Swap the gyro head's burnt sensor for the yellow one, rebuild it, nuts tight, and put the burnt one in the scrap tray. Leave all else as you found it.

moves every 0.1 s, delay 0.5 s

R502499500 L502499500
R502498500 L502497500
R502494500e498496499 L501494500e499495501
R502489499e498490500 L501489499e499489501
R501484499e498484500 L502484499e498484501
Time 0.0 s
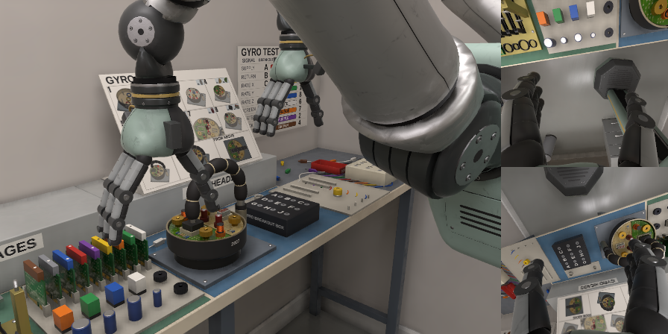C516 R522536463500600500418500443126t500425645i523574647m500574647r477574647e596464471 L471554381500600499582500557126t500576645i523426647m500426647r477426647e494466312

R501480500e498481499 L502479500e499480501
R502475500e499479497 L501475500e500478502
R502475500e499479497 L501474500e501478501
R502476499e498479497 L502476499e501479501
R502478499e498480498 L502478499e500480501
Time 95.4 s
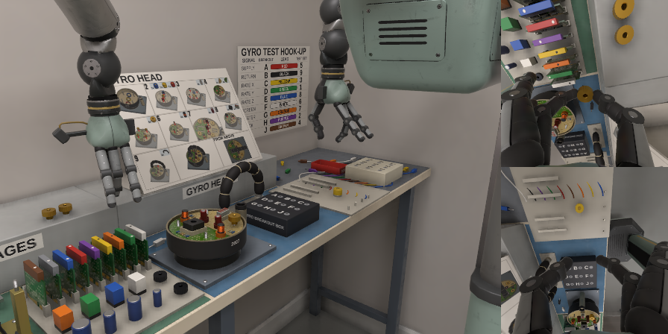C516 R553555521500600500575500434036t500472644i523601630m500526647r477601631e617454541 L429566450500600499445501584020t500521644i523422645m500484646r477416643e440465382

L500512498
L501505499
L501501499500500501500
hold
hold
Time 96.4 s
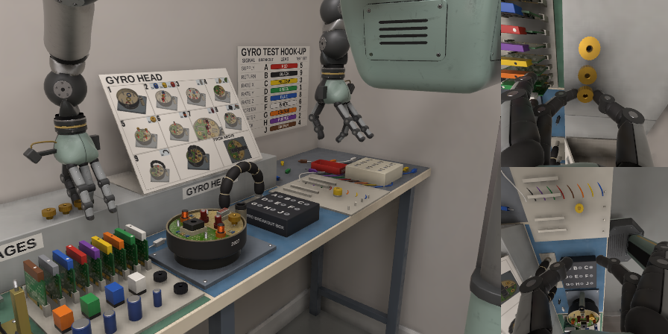C516 R553555521500600500575500434036t500472644i523601630m500526647r477601631e617454541 L412576455500600500426500567019t500521644i523423645m500484646r477418643e444473394

Lt500502500m500499500
Lt500505500m500496500
Lt500505500m500495500
Lt500502500
Lm500498500
L501495499t500498500
L501486499
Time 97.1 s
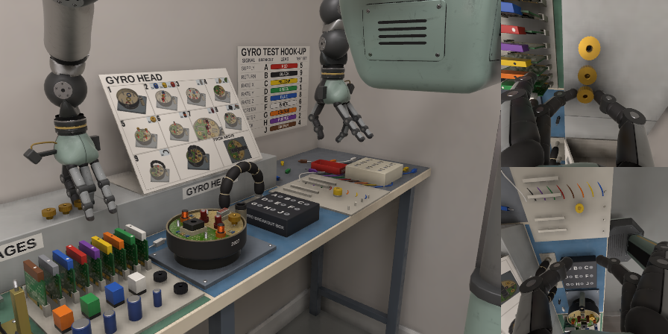C516 R553555522500600500575500434036t500472644i523601630m500526647r477601631e617454541 L412576455500600500426500567024t500523644i523423645m500481646r477418643e444474394

L504479498t500499500i500489495m500498500r500492495e498485498
L510475498500502500500i500483491r500488492
L522479497500506500500t500501500i500484490r500487492
L539490496500510499500i500487491r500488491
L551497494500513499500i500490492r500491493
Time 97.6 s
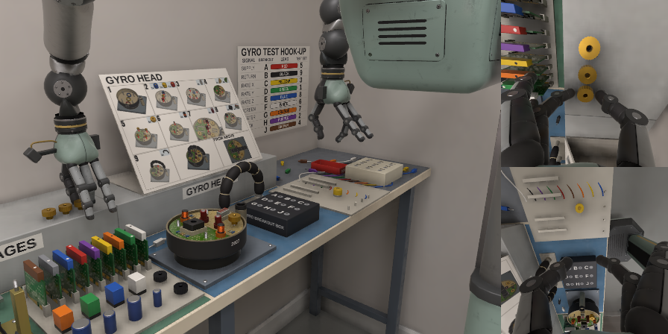C516 R553555522500600500575500434036t500472644i523601630m500526647r477601631e617454541 L413575455500600500426500567031t500526644i523423645m500477646r477418643e444473394

L554500495500514500500i500493494r500494495
L553500495500514500500
L553499495500514499500i500498498r500498498
L553499495500514499500
L553500495500514499500
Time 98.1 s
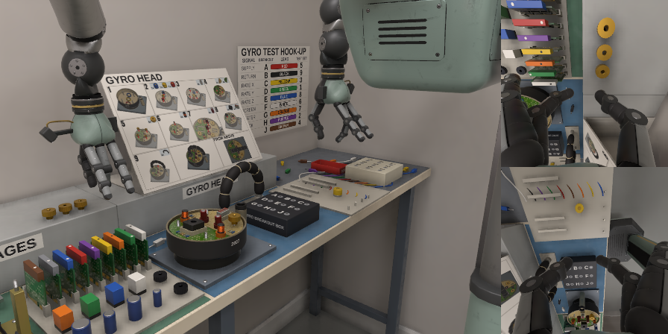C516 R553555521500600500575500434036t500472644i523601630m500526647r477601631e617454541 L425566454500600500434500575032t500526644i523403634m500476646r477403634e441465388

Re497500500 L553500494500514499500e503499511
L552499494500513500500i500499500
L552499495500513500500
L553500495500514499500
L548506494499513499500
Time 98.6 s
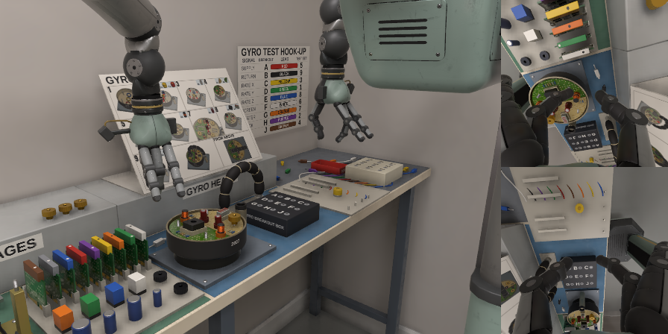C516 R553555522500600500575500434036t500472644i523601630m500526647r477601631e617454541 L454566451500600500457500590033t500526644i523398629m500476646r477398629e440465384

L541515495499511500500
L528523496500507500500
L512527497
L502524498500501500500
L499519498
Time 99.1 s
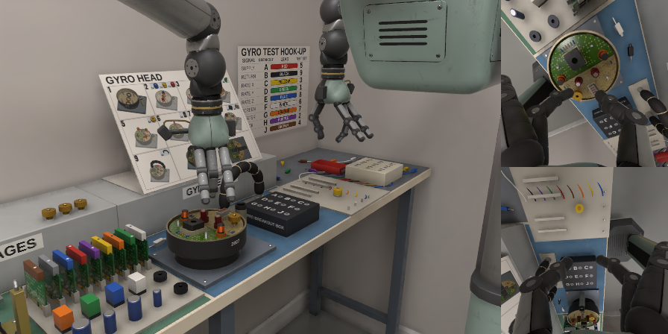C516 R553555521500600500575500434036t500472644i523601630m500526647r477601631e617454541 L480566449500600501479499598033t500526644i523397629m500476646r477397629e443466392

L499513499
hold
hold
hold
L500499498
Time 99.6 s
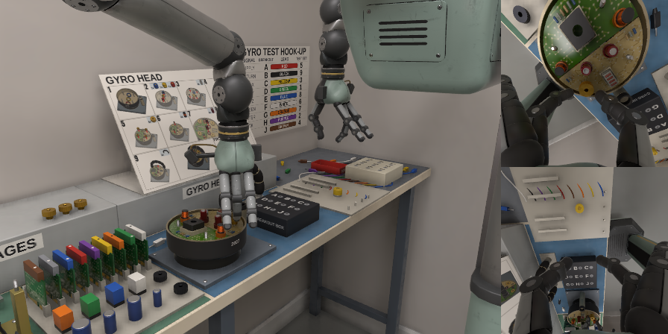C516 R553555522500600500575500434036t500472644i523601630m500526647r477601631e617454541 L493579448500600499491501600033t500526644i523397629m500476646r477397629e446475400

Lt500498500m500503500
Lt500496500m500505500
hold
Lt500496500m500505500
Lt500501500m500505500
Lm500505500
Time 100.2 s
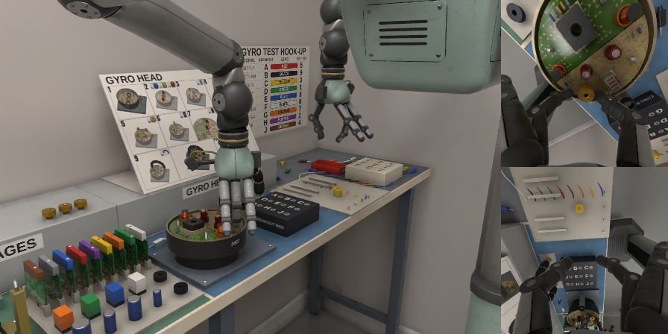C516 R553555522500600500575500434036t500472644i523601630m500526647r477601631e617454541 L493581448500600500491500600033t500526644i523397629m500476646r477397629e447477400

Lt500502500m500505500
Lt500498500m500502499
Lt500494499i500502501m500506498r500503503
Li500505505r500506505
L501495499i500506505m500505498r500506505
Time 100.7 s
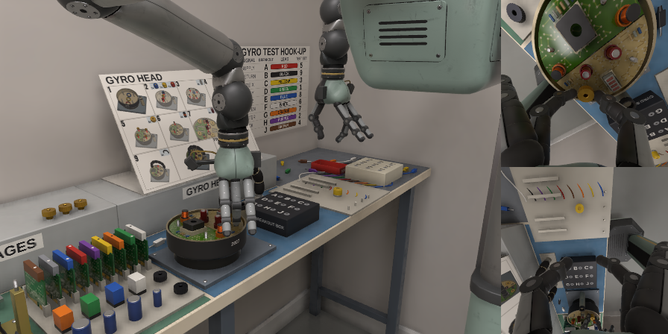C516 R553555522500600500575500434036t500472644i523601630m500526647r477601631e617454541 L493581448500600500491500600024t500523645i523397629m500482646r477397629e447477400

L501486499i500506505r500506505e499488501
L498475499501499500500i500506505m500506498r500506505
L495465500i500506504r500506504
L483468502500495500500i500504503r500503502
L464480505500489499500t500495499m500507498
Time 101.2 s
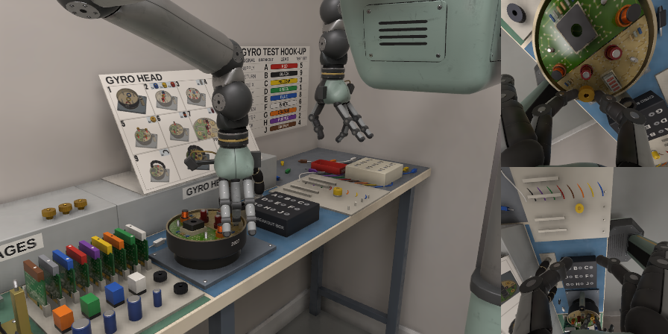C516 R553555522500600500575500434036t500472644i523601630m500526647r477601631e617454541 L493581448500600500491500600021t500523645i523401632m500484646r477401632e447477400

L451491507500486499500i500504502m500508497r500504502
L445496508500485500500t500494498i500503502m500509497r500505503
L446499508500485500500i500504502r500506504
L448500508500485500500t500494498i500505503r500507504
L448499508500485501500e499496498
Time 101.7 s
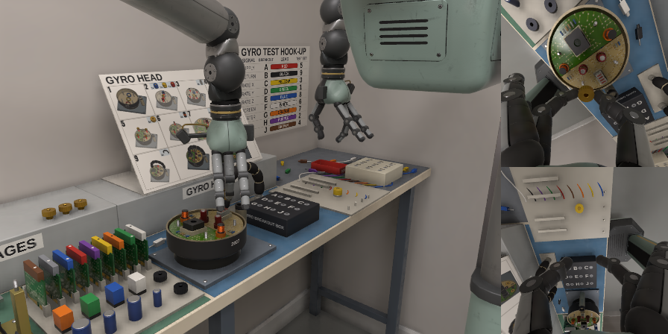C516 R553555522500600500575500434036t500472644i523601630m500526647r477601631e617454541 L487567449500600500485500599021t500523645i523408638m500484646r477408638e445467397

L447499507500485501500i500505503r500503501
L447499507500485501500t500494498m500510496r500503501
L447500508501485501500i500503501r500503501
L448500508501485500500t500493498m500511496r500503502
L448500507500485500500i500502501
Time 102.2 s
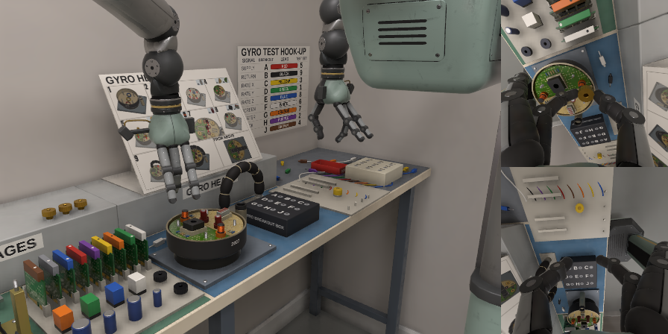C516 R553555522500600500575500434036t500472644i523601630m500526647r477601631e617454541 L458566454501600500457500590020t500522645i523414641m500484646r477416642e441466388

L457506506500488501500t500492498i500503501m500512496r500502501
L475517503500493501500t500493498m500511496
L489523500500496501500t500492498m500512496
L497520499t500493498m500511496
L500512499t500494498m500510497
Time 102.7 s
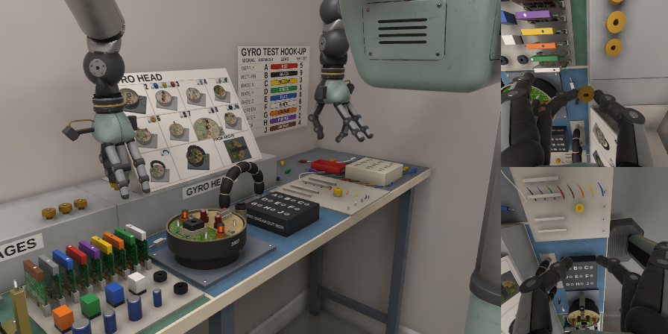C516 R553555521500600500575500434036t500472644i523601630m500526647r477601631e617454541 L428566459501600500432501574020t500522645i523419644m500484646r477420644e442466391

L500505498501500501500t500497499i500498499m500506498r500497499
Li500495498r500494497
Lt500495499i500494497m500508498
Li500497499m500509497r500498499
Lt500497499i500501500m500505498r500501500
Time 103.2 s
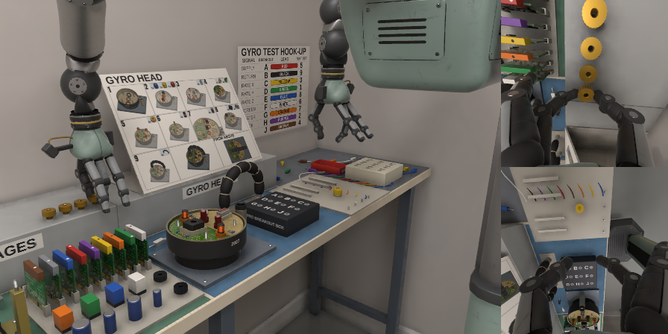C516 R553555522500600500575500434036t500472644i523601630m500526647r477601631e617454541 L418575461501600500425501566020t500522645i523422645m500484646r477422645e446473399

L501501498t500501500i500503501m500501500r500502501
Lm500499500r500502501
Lt500501500
Lt500501500m500499500
Lt500502500m500499500
Lt500506500i500498500m500494500r500499500
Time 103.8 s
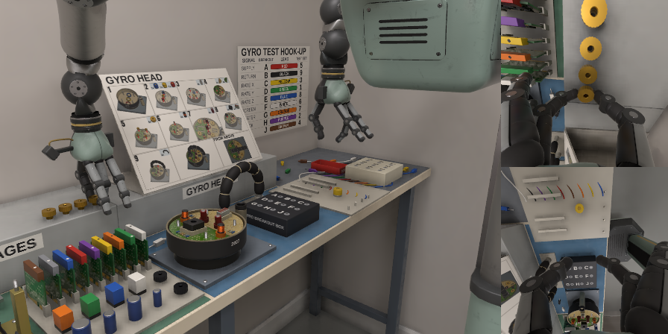C516 R553555522500600500575500434036t500472644i523601630m500526647r477601631e617454541 L418576461500600500425500566020t500522645i523418643m500484646r477418643e446473398

Lt500511500i500490495m500487500r500489494
Lt500513500i500487492m500484500r500485491
Lt500512500i500487491m500485500r500484489
Lt500504500i500487490m500489500r500489491
Lt500498500i500490493r500492494
Lt500495500i500493495m500497500r500495496
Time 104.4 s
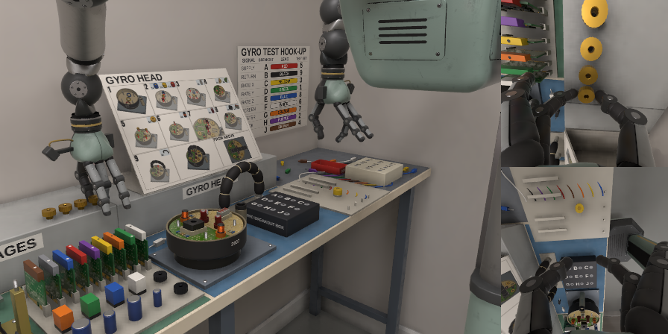C516 R553555522500600500575500434036t500472644i523601630m500526647r477601631e617454541 L418576461500600500425500566028t500526645i523419643m500480646r477418644e445473398

Lt500495500m500504500
Lt500496500i500499499m500506500r500499499
Lt500496500m500506500
hold
hold
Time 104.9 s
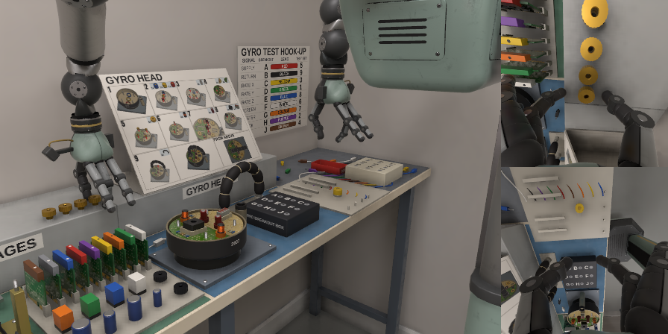C516 R553555522500600500575500434036t500472644i523601630m500526647r477601631e617454541 L418576461500600500425500566055t500536645i523399631m500463646r477399631e445473398

Lt500496499i500504503m500508499r500504503
Li500506505r500506505
L500495499r500506505
L500487500t500503500i500497497m500503500r500497497
L502480498500501500500t500504501i500495496r500495496
L505475497500504500500
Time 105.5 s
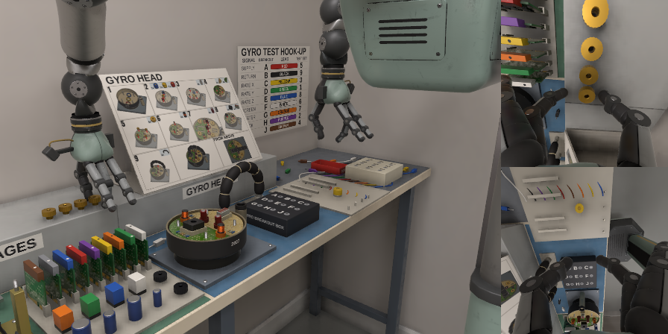C516 R553555521500600500575500434036t500472644i523601630m500526647r477601631e617454541 L418576461500600500425500566047t500531645i523398629m500466646r477398629e445473398

L512479495500509500500
L521489491500516500500
L531497488500525500500
L540499485500534500500
L547499482500539500500e495489483
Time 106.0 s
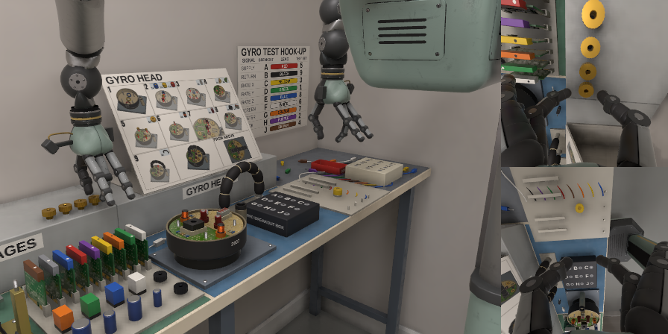C516 R553555522500600500575500434036t500472644i523601630m500526647r477601631e617454541 L418571461500600500426500567041t500530644i523400631m500471646r477400631e445471397

L550499481501541500500e497487486
L550499481500541500500
L550499481500541500500
L546500482500537499500
L538500485500531499500
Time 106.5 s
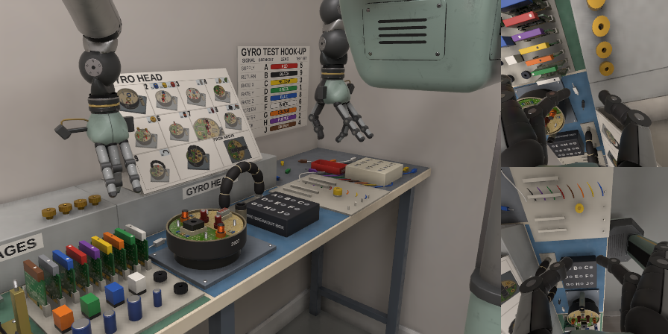C516 R553555522500600500575500434036t500472644i523601630m500526647r477601631e617454541 L432566456500600500457500590043t500531645i523397629m500470646r477397629e442464388

L531501488500525500500
L526502490500521500500
L520508492500517499500
L516519493500513499500
L511525494500508500500
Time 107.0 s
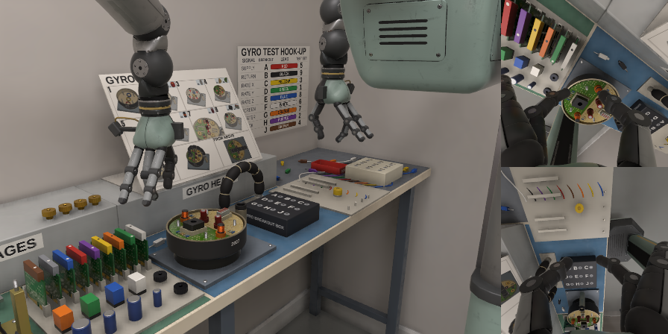C516 R553555521500600500575500434036t500472644i523601630m500526647r477601631e617454541 L458566446499600500532500595043t500531645i523397629m500470646r477397629e440459383

L504524497
L501521498500501500500
L500518499
L500512499
hold
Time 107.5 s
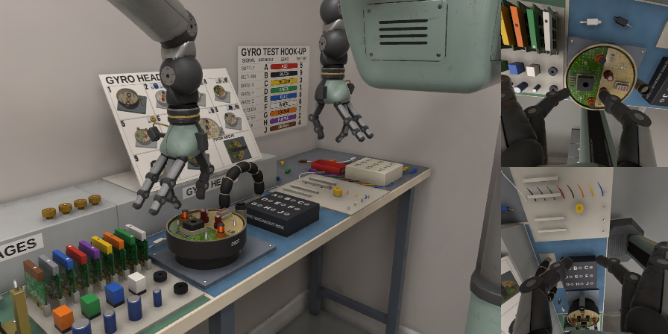C516 R553555522500600500575500434036t500472644i523601630m500526647r477601631e617454541 L470569442500600500564500577043t500531645i523397629m500470646r477397629e441461385

L500500499
hold
hold
hold
Lt500496500m500503500
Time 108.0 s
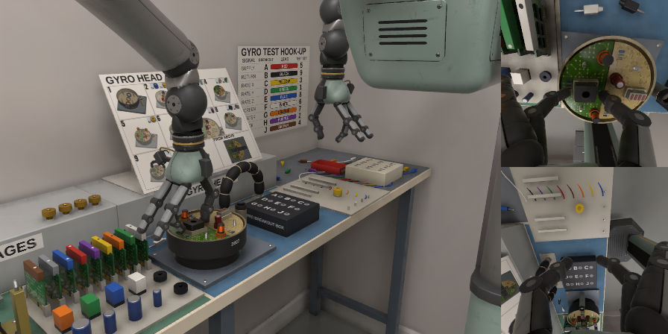C516 R553555522500600500575500434036t500472644i523601630m500526647r477601631e617454541 L472581441500600500568500573043t500531645i523397629m500470646r477397629e441468387

Lt500495500m500505500
Lt500495500
Lt500495500m500504500
Lt500495500m500504500
Lt500499500m500500501
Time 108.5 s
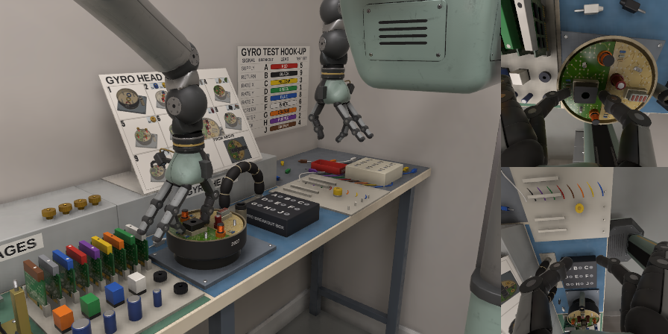C516 R553555522500600500575500434036t500472644i523601630m500526647r477601631e617454541 L472582441500600500568500574043t500531645i523397629m500470646r477397629e441468387

Lt500495499i500502502m500508498r500502502
Lt500489496i500506505m500517494r500505504
Lt500485495m500523491r500506505
Lt500488496i500506505m500517494r500506505
L501497499t500486496i500506505m500518494r500506505e500497501
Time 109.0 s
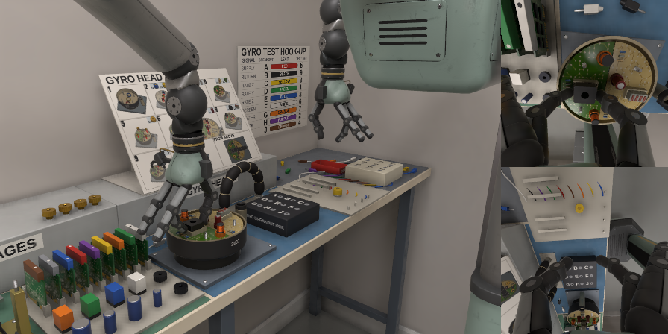C516 R553555522500600500575500434036t500472644i523601630m500526647r477601631e617454541 L472582441500600500568500574033t500526645i523397629m500475647r477397629e441468387

L501492499i500506505m500520493r500506505e500493501
L500487499t500486495i500507505r500507505e500491499
L500485499e499490497
L499479497
L498469495i500502501r500502501
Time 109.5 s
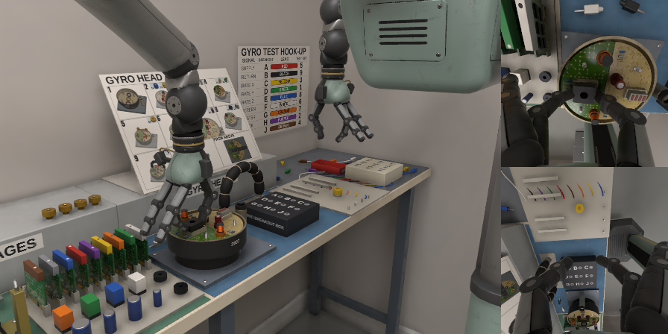C516 R553555522500600500575500434036t500472644i523601630m500526647r477601631e617454541 L472581441500600500568500574027t500523644i523404634m500479645r477404634e441468387

L490467487i500502501r500502501
L478476472i500503502m500522492r500503501
L470486462i500503502r500504502
L468493458r500504502
R497499496500502500500 L467495458i500501500r500505503e501495451
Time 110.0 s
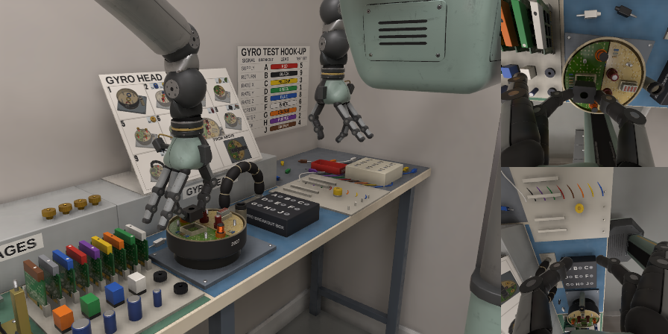C516 R553555522500600500575500434036t500472644i523601630m500526647r477601631e617454541 L472572440500600500568500574028t500523644i523411640m500478646r477411640e441463386

R493499492500505500500 L467495460
R485500485500510500500 L468495460e506507450
R476500476500516500500 L468496459i500503501
R469500469500521500500 L468496459
R465500465500523500500e443493499 L471496463501500501500i500505502
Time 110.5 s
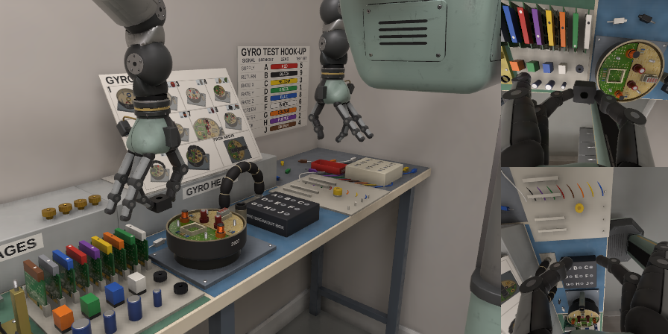C516 R552555521500600500575500434036t500472644i523601630m500526647r477601631e617454541 L458563423500600500568500574028t500523644i523415642m500478646r477416642e439456364

R464500464500524500500e441494495 L477497471i500505502
R465500465500525501500e444499491 L486497481
R466501465500525501500e446502488 L494497491499500500500
R465501466500525501500e448503485 L499498498
R465501466500524500500e450505482
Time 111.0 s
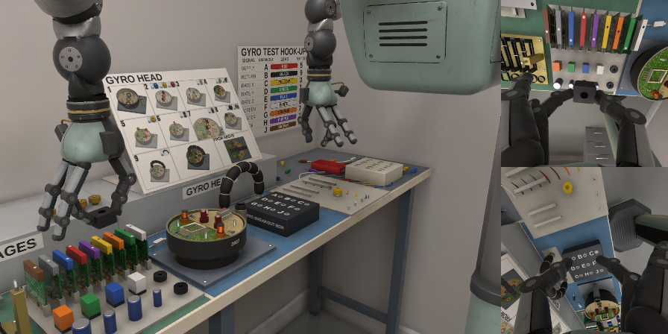C516 R540555510500600500553500415036t500472644i523601630m500526647r477601631e601452542 L440560402500600500568500574028t500523644i523418643m500478646r477420645e443457337

R465500465500524500500e452506479
R464500464500525501500e456506478
R465501464500525501500e458508475
R466500466500524501500e462508474
R467500468500523501500e465506472 L502499500
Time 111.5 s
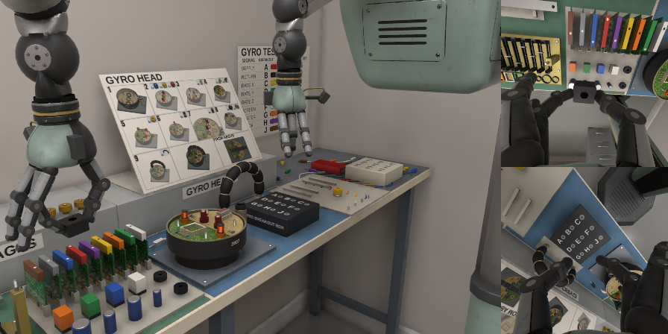C516 R520556490500600500509500400036t500472644i523601630m500526647r477601631e570451537 L434560395500600500568500574028t500523644i523422645m500478646r477420645e446458328

R469502470500522501500e467498469
R474506473500519501500e472500471
R477514477500516501500e477511476
R481526480499514501500e480522478
R487531486499510501500
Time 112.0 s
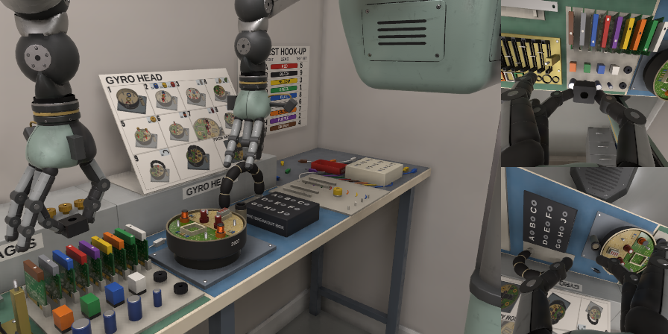C516 R500556471500600500463500407036t500472644i523601630m500526647r477601631e545455523 L434560395500600500568500574028t500523644i523423645m500478646r477420645e446458328

R494529494500505501500
R499520498e496521496
R502508500e501513501
R502501500500500500500
R502499500
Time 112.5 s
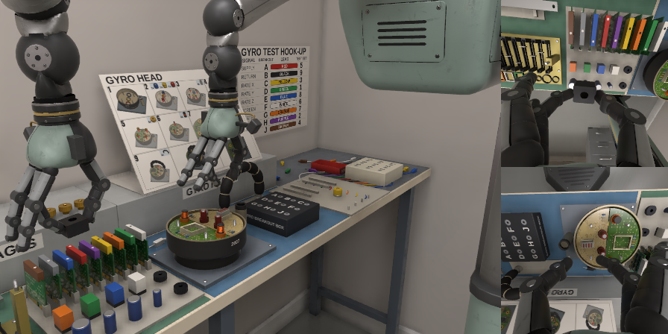C516 R486565457500600500436500423036t500472644i523601630m500526647r477601631e530459508 L434560395500600500568500574028t500523644i523423645m500478646r477420645e446458328

hold
hold
hold
L502498502
hold
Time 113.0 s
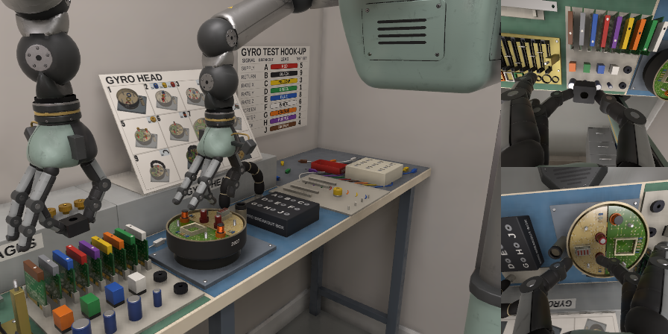C516 R485573456500600500433500425036t500472644i523601630m500526647r477601631e528467505 L434560395500600500568500574028t500523644i523423645m500478646r477420645e446458329

hold
hold
R503486502
R507475506
R518474516
R529480525 L503499501
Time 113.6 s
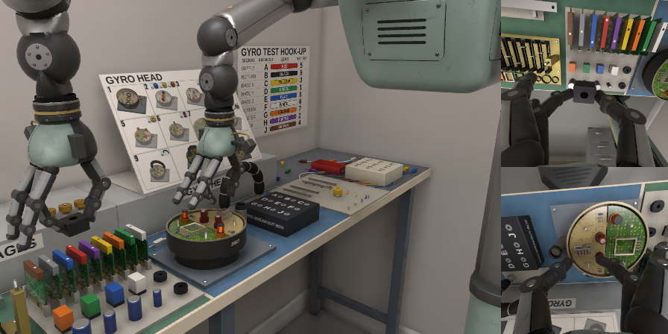C516 R485573456500600500434500425036t500472644i523601630m500526647r477601631e528467505 L434560395500600500568500574028t500523644i523423645m500478646r477420645e446458329

R536489532e530490532 L507499507
R538496534e533492532 L512500514
R538499534e535495530 L519501522
R537500534e536497527 L526502530
R538501534e540497527 L530503534
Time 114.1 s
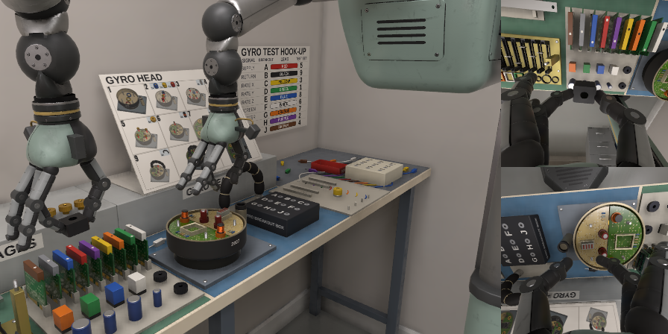C516 R488565460500600500434500425036t500472644i523601630m500526647r477601631e531462510 L434560395500600500568500574028t500523644i523423645m500478646r477420645e446458329

R537499533 L531503536
R535499530 L533503537
R530500527 L533503537
R522500519 L532503537
R514499511 L532503537
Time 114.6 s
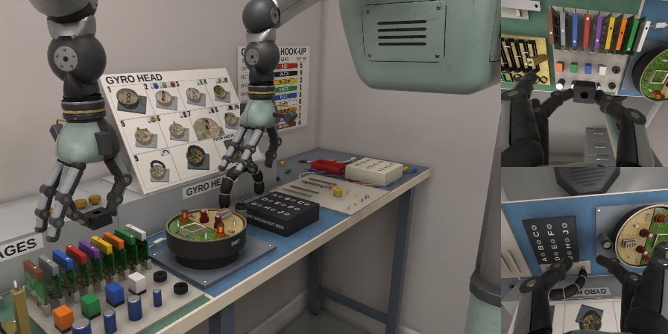C516 R508562478500600500434500425036t500472644i523601630m500526647r477601631e551458528 L442561405500600500568500574028t500523644i523423645m500478646r477420645e443457338

R506499505 L531504537e502502550
L529506534
L522515525
L512523513
L505524504
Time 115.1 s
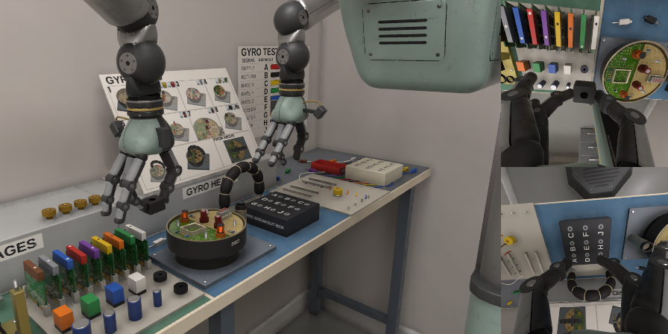C516 R524562493500600500434500425036t500472644i523601630m500526647r477601631e572458538 L459563425500600500568500574028t500523644i523423645m500478646r477420645e439458362

L502519500
L500510498
hold
hold
L501499500
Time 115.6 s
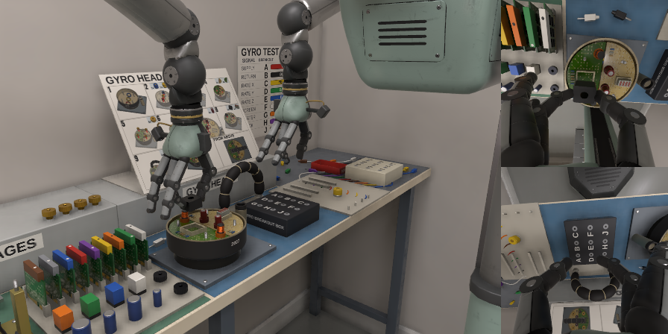C516 R526562495500600500434500425036t500472644i523601630m500526647r477601631e574458539 L472570441500600500568500574028t500523644i523423645m500478646r477420645e440463384

hold
hold
hold
R500500498 L501499498
hold
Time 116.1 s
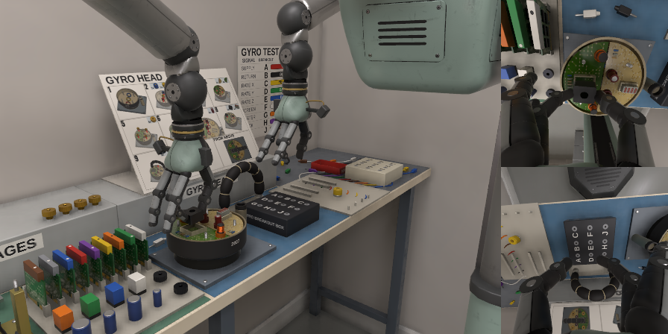C516 R526562495500600500434500425036t500472644i523601630m500526647r477601631e574458539 L472576441500600501568500574028t500523644i523423645m500478646r477420645e441466385

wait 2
L500503500499499500500
L500507500499498500500
L500507499500498500500
L500506499
R501499499 L500504499
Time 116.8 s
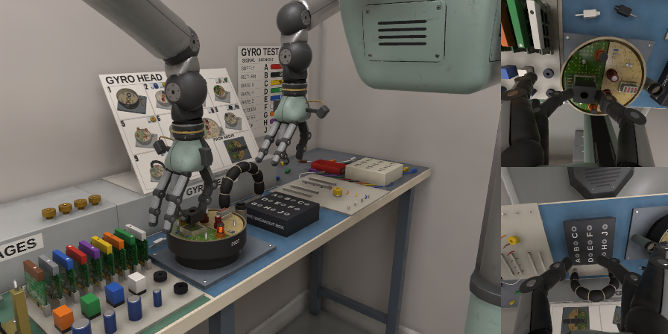C516 R526562495500600500434500425036t500472644i523601630m500526647r477601631e574458539 L472576441500600501568499574028t500523644i523423645m500478646r477420645e441466385

L501503499
L501504499
L501504499
hold
hold
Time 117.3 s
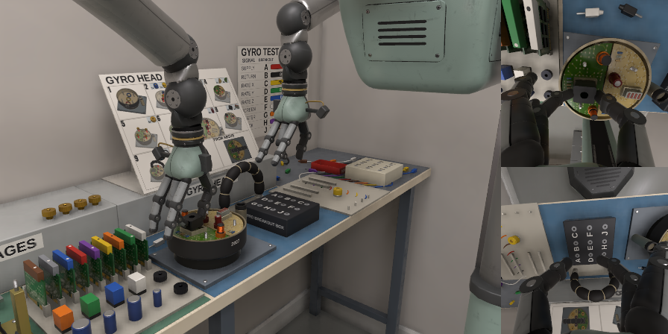C516 R526562495500600500434500425036t500472644i523601630m500526647r477601631e574458539 L472579441500600500566500575028t500523644i523423645m500478646r477420645e441468385

hold
L500502499
L500504499
L501505499
L501506500
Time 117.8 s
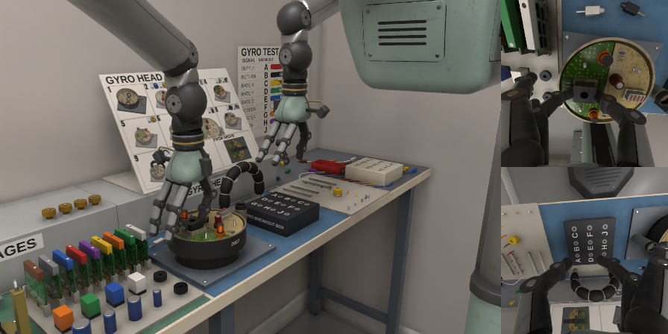C516 R526562495500600500434500425036t500472644i523601630m500526647r477601631e574458539 L472581441500600500566500575028t500523644i523423645m500478646r477420645e441470386

L501506500
hold
hold
L501503499
L501500499
L501498499
